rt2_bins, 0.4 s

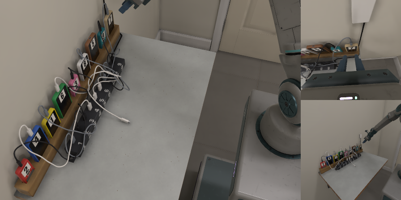R 658 -317 183, 62 1 -79, 1 -100 0, 24. Base. Camera 281 528 891, 18 -55 -81, -95 -31 -1

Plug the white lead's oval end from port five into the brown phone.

0 84 159 134 127 177 129 199 128 128 128
